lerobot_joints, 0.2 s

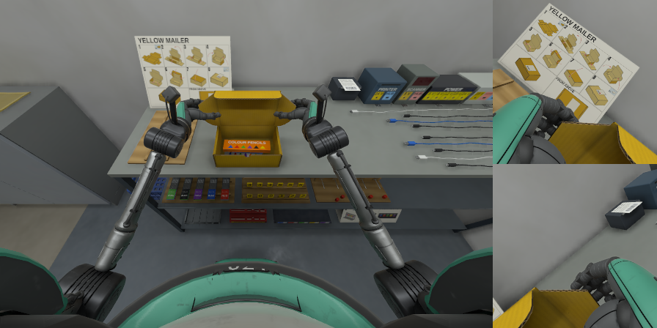R joints 10 21 -18 120 -6 -52 105, 565 -131 1036, 68 63 -37, 68 -73 0, 66, tips 15 6 124, 21 87 126, 4 87 126, -12 88 121, -27 90 109. L joints 9 18 -16 120 -3 -49 99, 565 122 1035, 65 -67 -36, -72 -70 0, 67, tips 15 -6 125, 21 -88 126, 4 -88 125, -12 -88 121, -28 -90 109. Torso joints 313. Base. Head 0 50. Camera 102 0 1360, 59 0 -80, 0 -100 0
{"right_j1.pos": 10.2, "right_j2.pos": 21.0, "right_j3.pos": -17.9, "right_j4.pos": 120.4, "right_j5.pos": -6.1, "right_j6.pos": -51.6, "right_j7.pos": 105.1, "right_grip.pos": 69, "right_thumb_x.pos": 15.4, "right_thumb_y.pos": 5.9, "right_thumb_z.pos": 124.4, "right_index_x.pos": 21.1, "right_index_y.pos": 86.9, "right_index_z.pos": 125.6, "right_middle_x.pos": 4.0, "right_middle_y.pos": 87.2, "right_middle_z.pos": 125.6, "right_ring_x.pos": -12.5, "right_ring_y.pos": 87.7, "right_ring_z.pos": 121.3, "right_little_x.pos": -27.1, "right_little_y.pos": 89.8, "right_little_z.pos": 108.7, "left_j1.pos": 9.1, "left_j2.pos": 17.9, "left_j3.pos": -15.9, "left_j4.pos": 119.7, "left_j5.pos": -2.6, "left_j6.pos": -48.9, "left_j7.pos": 98.8, "left_grip.pos": 70, "left_thumb_x.pos": 15.2, "left_thumb_y.pos": -5.8, "left_thumb_z.pos": 124.5, "left_index_x.pos": 20.9, "left_index_y.pos": -87.6, "left_index_z.pos": 125.7, "left_middle_x.pos": 4.1, "left_middle_y.pos": -87.7, "left_middle_z.pos": 125.2, "left_ring_x.pos": -12.4, "left_ring_y.pos": -87.9, "left_ring_z.pos": 121.3, "left_little_x.pos": -27.8, "left_little_y.pos": -89.8, "left_little_z.pos": 109.0, "t1.pos": 313.0, "forward.pos": 0.0, "left.pos": 0.0, "turn_left.pos": 0.0, "pan.pos": -0.1, "tilt.pos": 50.1}

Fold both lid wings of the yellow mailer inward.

{"right_j1.pos": 11.8, "right_j2.pos": 29.8, "right_j3.pos": -16.6, "right_j4.pos": 119.1, "right_j5.pos": 9.7, "right_j6.pos": -46.6, "right_j7.pos": 99.4, "right_grip.pos": 69, "right_thumb_x.pos": 15.5, "right_thumb_y.pos": 5.7, "right_thumb_z.pos": 124.5, "right_index_x.pos": 21.2, "right_index_y.pos": 87.4, "right_index_z.pos": 126.1, "right_middle_x.pos": 3.9, "right_middle_y.pos": 87.4, "right_middle_z.pos": 124.7, "right_ring_x.pos": -12.4, "right_ring_y.pos": 87.9, "right_ring_z.pos": 121.3, "right_little_x.pos": -27.1, "right_little_y.pos": 89.9, "right_little_z.pos": 108.7, "left_j1.pos": 11.3, "left_j2.pos": 28.7, "left_j3.pos": -15.3, "left_j4.pos": 117.6, "left_j5.pos": 15.0, "left_j6.pos": -42.9, "left_j7.pos": 92.1, "left_grip.pos": 70, "left_thumb_x.pos": 15.3, "left_thumb_y.pos": -5.9, "left_thumb_z.pos": 124.6, "left_index_x.pos": 20.8, "left_index_y.pos": -87.5, "left_index_z.pos": 125.8, "left_middle_x.pos": 4.1, "left_middle_y.pos": -88.5, "left_middle_z.pos": 125.0, "left_ring_x.pos": -12.2, "left_ring_y.pos": -88.0, "left_ring_z.pos": 121.6, "left_little_x.pos": -27.9, "left_little_y.pos": -89.8, "left_little_z.pos": 109.2, "t1.pos": 313.0, "forward.pos": 0.0, "left.pos": 0.0, "turn_left.pos": 0.0, "pan.pos": 0.0, "tilt.pos": 50.0}
